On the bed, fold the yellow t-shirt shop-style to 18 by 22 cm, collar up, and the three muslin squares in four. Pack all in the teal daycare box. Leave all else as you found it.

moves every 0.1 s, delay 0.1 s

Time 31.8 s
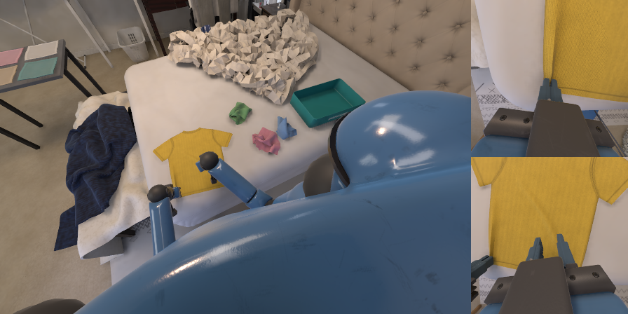C561 R459690343475589537583500555031e536653273 L420710307494597525597500523003e447654216

Re495520504 Le500520502
Re495519504 Le499520502
Re494519504 Le499520503
Re494519505 Le499520504
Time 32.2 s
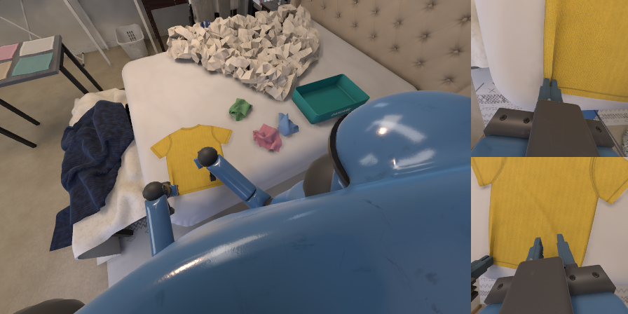C561 R459681343475589538583500555031e535653274 L420701307494597525597500523003e447654216

Re493519505 Le499520504
Re492519506 Le499520505
Re492519506 Le498520506
Re492519506 Le498520506
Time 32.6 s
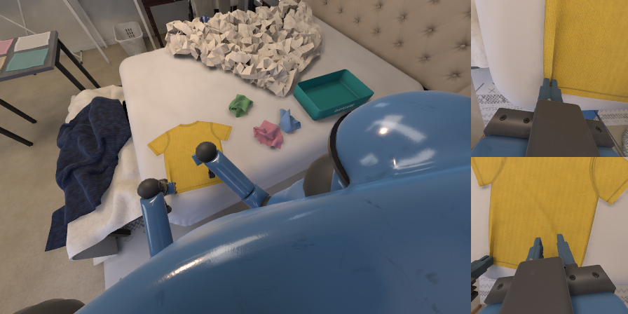C561 R459673343475589537583500555031e532653276 L420692307494597525597500523003e446654217

Re491518507 Le498520507
Re490518507 Le498520508
Re490518508 Le497520508
R500502500500500500500e489518508 Le497520509
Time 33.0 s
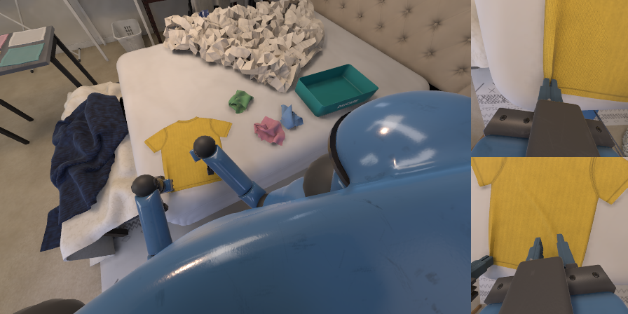C561 R459664343475589538583500555031e529652279 L420683307494597525597500523003e446654220

Re490515507 Le497517509
Re492511506 L500502500e498513508
Re492508506 Le498510506
Re493507505 Le498509506
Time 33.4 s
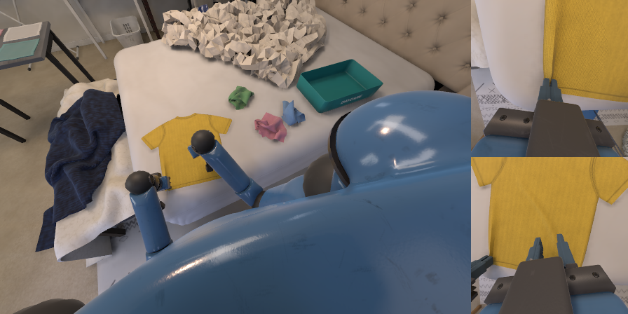C561 R459656343475589538583500555031e526652281 L420676307494597525597500523003e445654222

hold
Re495504504 Le499506505
R500502500
hold
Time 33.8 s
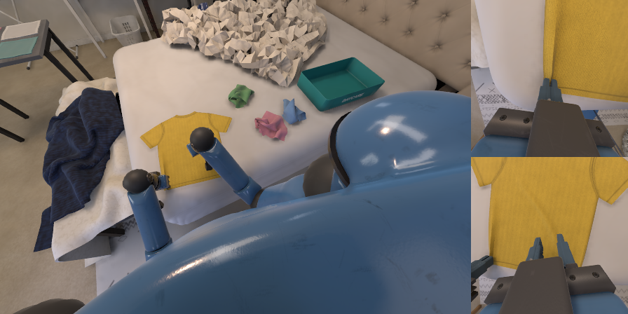C561 R459653343475589538583500555031e524651282 L420673307494597525597500523003e444654224

hold
hold
R496501501
R490501503501499501500
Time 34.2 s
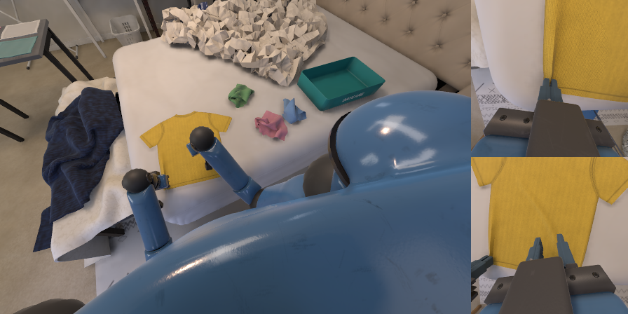C561 R459653343475589538583500555031e524651283 L420672307494597525597500523003e444654224

R482502506501498501500
R476503507501497501500
R471502509502497501500
R468503510502497501500
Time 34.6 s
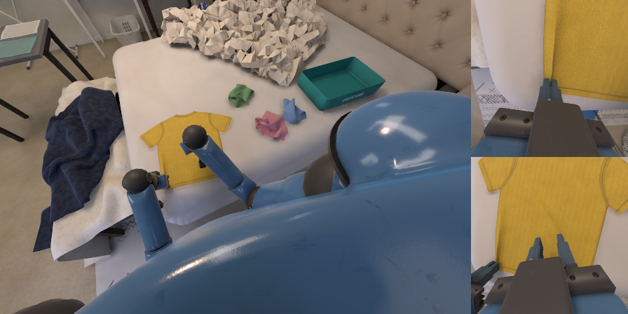C561 R450653346472588538582501558031e520650285 L420672307494597525597500523003e444654224

R467503511502497502500
R468504510502497502500
R468504510502498501500
R468505511502498501500
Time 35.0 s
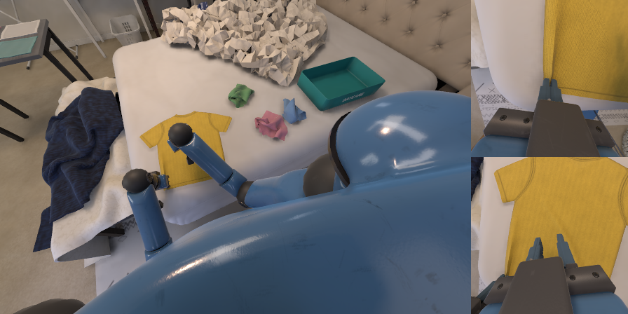C561 R436655350469587539579500561031e512647289 L420672307494597525597500523003e444654224

R469505511501497501500
R470506510501497501500
R469506510501498501500
R469506511501498501500
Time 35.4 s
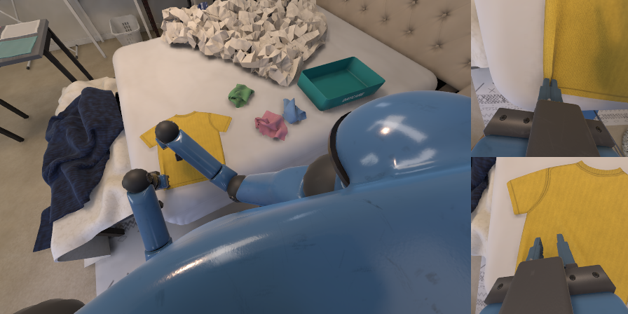C561 R422657355467586540577500564031e504642293 L420672307494597525597500523003e444654224

R469506511501498501500
R470506511501498501500
R470507511
R470508511500498501500
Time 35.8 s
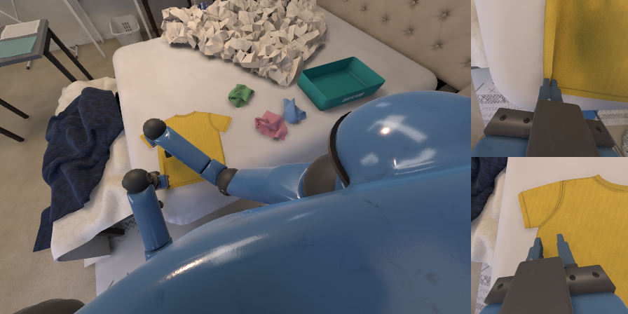C561 R408659360465585540575500566031e495636297 L420672307494597525597500523003e444654224

R470509511
R470511511500499500500
R471512511500499500500
R471513511500498500500
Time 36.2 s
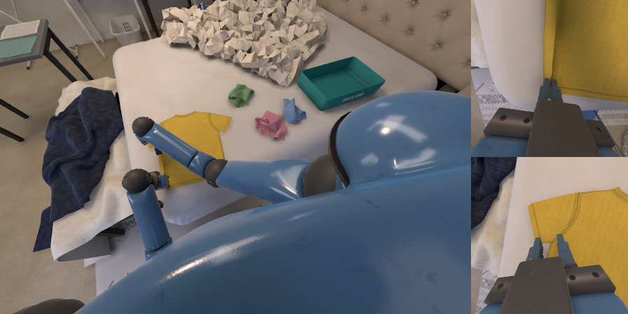C561 R395663365464585539574500568031e486627302 L420672307494597525597500523003e444654224

R473514510
R477513509
R484509507
R490506504500499501500
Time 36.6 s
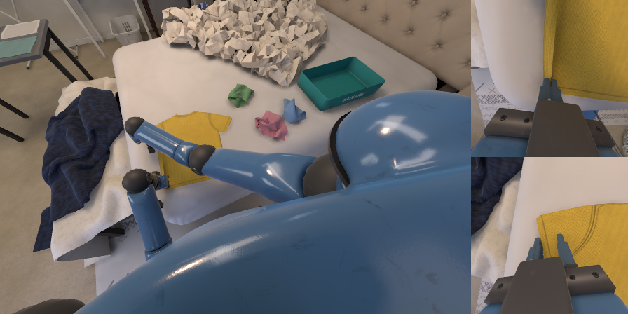C561 R384668370464585538573500569031e475612307 L420673307494597525597500523003e444654224

R495504502
hold
hold
hold
hold
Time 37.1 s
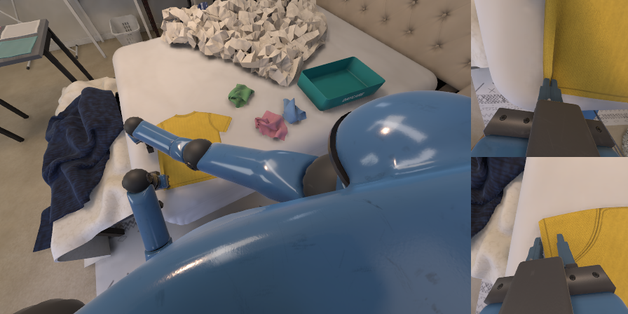C561 R382669370463585538572500569031e472606309 L420673307494597525597500523003e444654224

R499504501
R499507502
R500508503
R500508503
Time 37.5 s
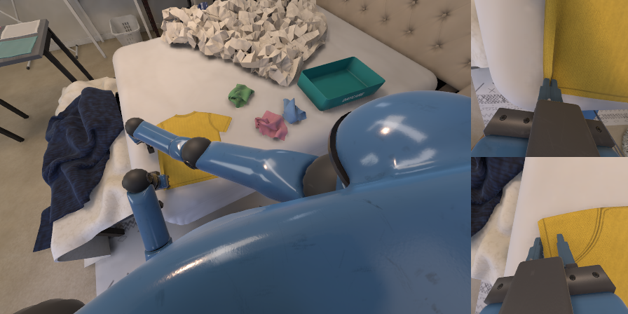C561 R382671371463585538572500569031e472605309 L420672307494597525597500523003e444654224

R499506502
R498505502
R497504502
hold
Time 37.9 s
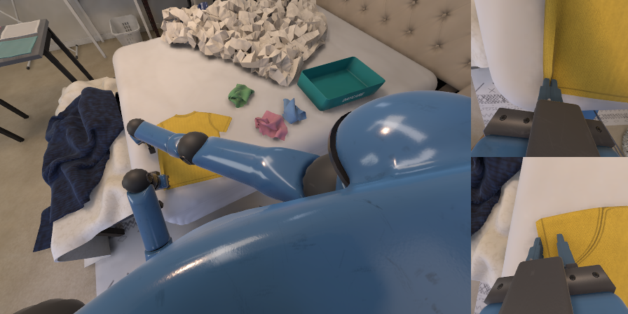C561 R382673372463585538572500569031e470600311 L420672307494597525597500523003e444654224

R499503501
hold
hold
hold
R499504501
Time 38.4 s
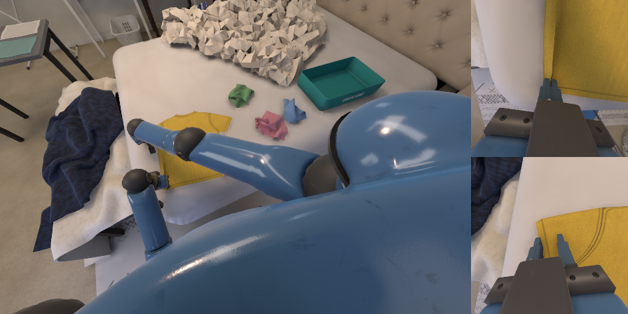C561 R382673372463585538572500569031e468596312 L420672307494597525597500523003e444654224

hold
hold
hold
R499505501501501501500
R500505500502501502500
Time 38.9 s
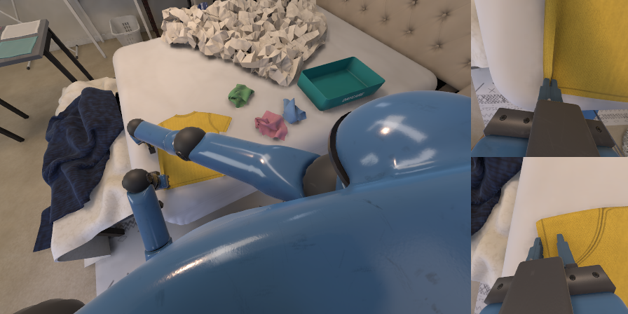C561 R382673372463584538572500569031e468596312 L420672307494597525597500523003e444654224

R500505499503500502500
R500505500503500502500
R500506500
hold
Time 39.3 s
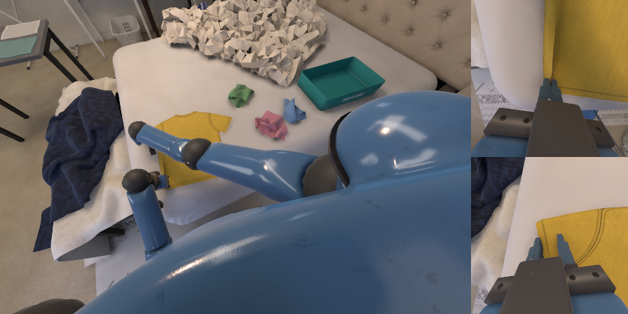C561 R382673372461582542573499569031e472607309 L420672307494597525597500523003e444654224

R500506500500500500500
hold
R500507500
hold
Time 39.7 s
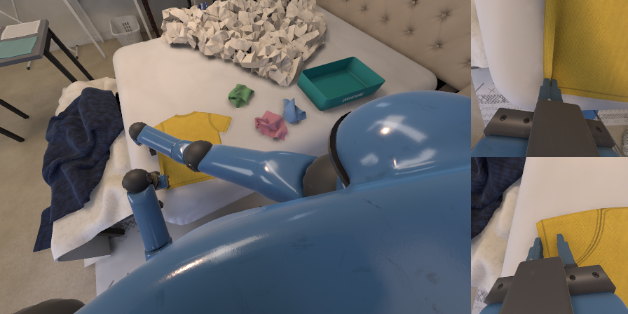C561 R382673372460581543573499569031e473608308 L420672307494597525597500523003e444654224

hold
L499502500
hold
R500507500499500500495
R500507501
R501506501499500500490
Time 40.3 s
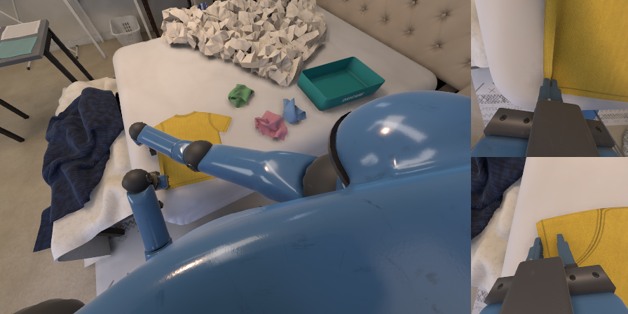C561 R382673372460581543573500569031e473608309 L420672307494597525597500523003e444654224

R501506501
R501507501500500500497
hold
R502507501499500499496
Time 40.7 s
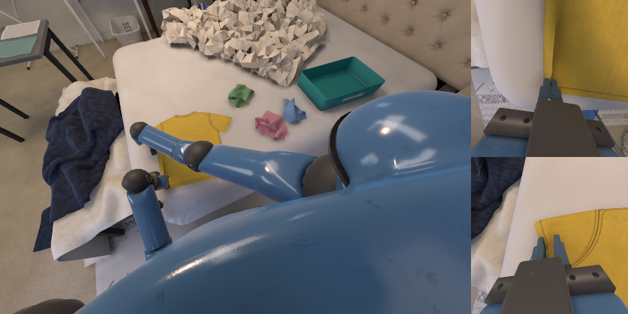C561 R382673373459581543573500569018e473608309 L420672307494597525597500523003e444654224

R502507502499500499500
R502507502499500499496
hold
R502507502500500500497
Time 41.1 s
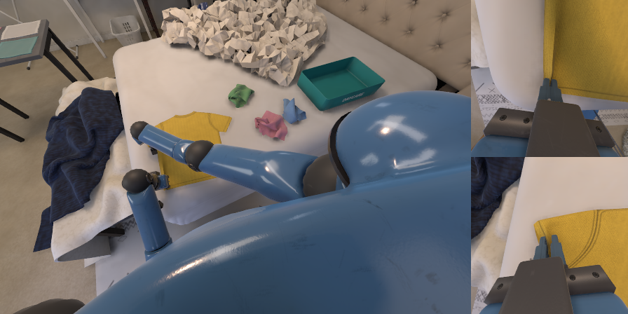C561 R383673373460581543573500569011e473608309 L420672307494597525597500523003e444654224

hold
R502507502499500499497
R503507502499500499500
R503507502
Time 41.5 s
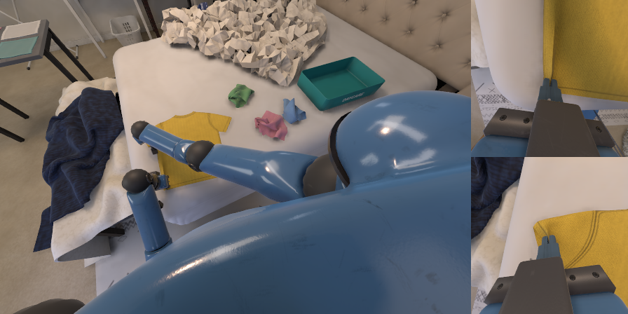C561 R383673374460581543573500569002e474609309 L420672307494597525597500523003e444654224

hold
R503507503
hold
hold
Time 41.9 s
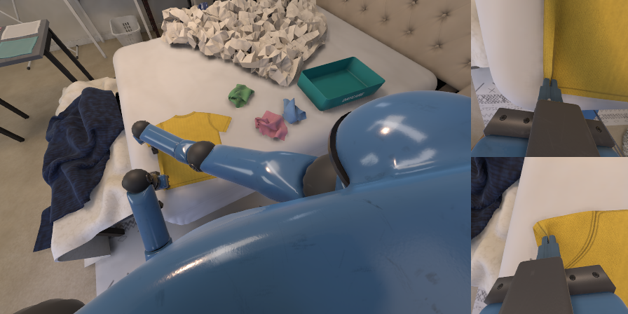C561 R383673374459581543572500569002e474609309 L420672307494597525597500523003e444654224

R502508502
hold
hold
R503507502
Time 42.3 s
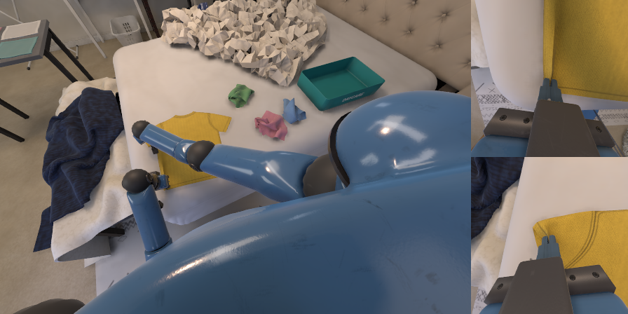C561 R383673374459581542572500569002e474609310 L420672307494597525597500523003e444654224

hold
hold
R503504501499501499500 L500500501500500501500
R503500501499502500500 L500499501500500502500
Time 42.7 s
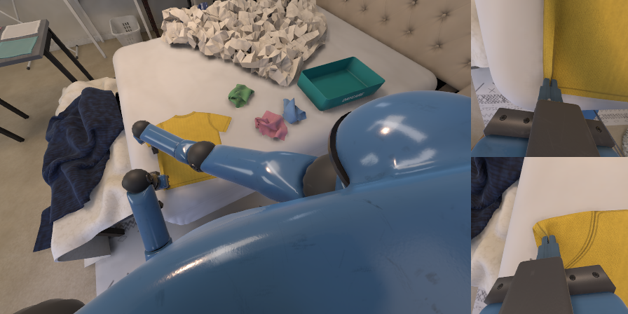C561 R384673374459581542572500569002e475610309 L420672307494597525597500523003e444654224

R503493502498503501500 L501497501500499503500
R504486502497503502500 L502495500500499504500
R505482501497504504500 L502494500500499504500
R506482501496505504500 L503494500500499505500
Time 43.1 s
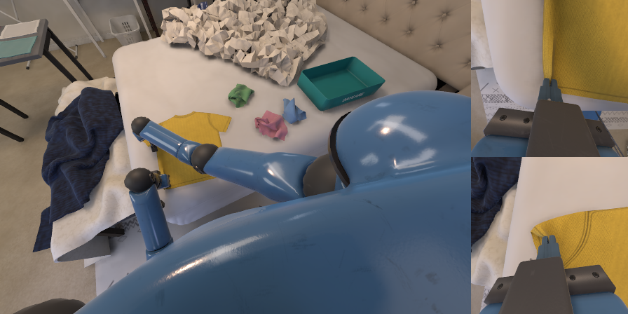C561 R386668374459581541575505566002e477613309 L421670307489596525597505524003e445654224

R508483501496505503500 L503495501500500505500
R509483502496504503500 L503495501500500505500
R512484503497504504500 L504495501500499505500
R514485504497505504500 L506495501500499505500
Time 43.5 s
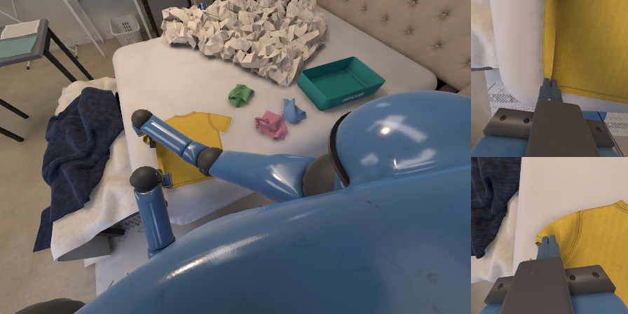C561 R389660375457581540579512560002e481618308 L422667307482595525596512525003e445654225

R516487504496505503500 L506496501500499505500
R517488504496504503500 L506497502500499504500
R518490505497504503500 L506497502500499504500
R518492505497504503500 L506497502500500505500
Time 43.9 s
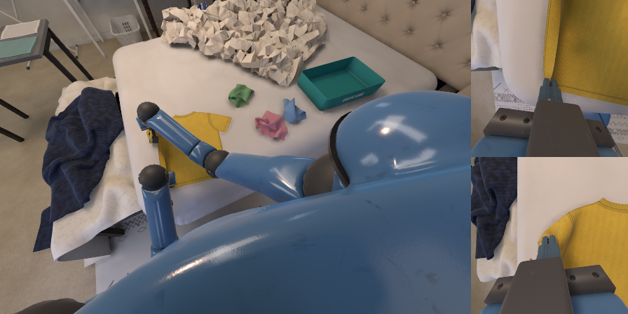C561 R397654377456581538582520553002e486623309 L425665308475593525595519527003e445654225

R519493505497504503500 L507498502501500505500
R520494505496504503500 L507498502501499504500
R520495505496504503500 L507499502500499504500
R521497505497504503500 L508500502500499505500
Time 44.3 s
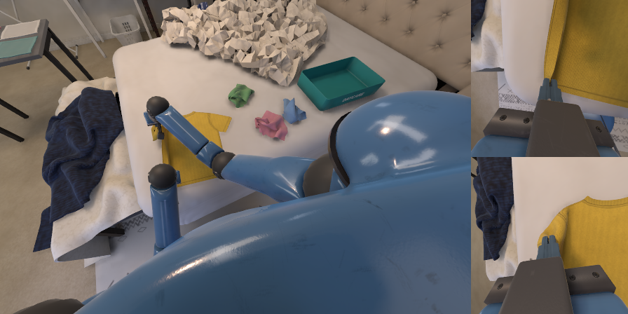C561 R405650379454581537584526547002e491627309 L427664309468591525593525528003e445654226

R520499505497504503500 L507500502500499505500
R521501505497504503500 L507500502500500504500
R521502505497504503500 L507501502500500504500
R521505505496505503500 L508502501500499505500
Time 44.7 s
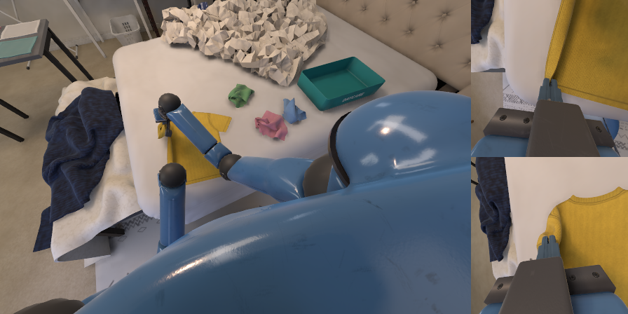C561 R414649381453580536585532541002e497631309 L431663310462589525591531528003e446654227

R520505505496505503500 L507502502500499505500
R520506505497504503500 L507502502500499505500
R520506505497504504500 L507502502500499505500
R520508505496504504500 L507503501500499505500
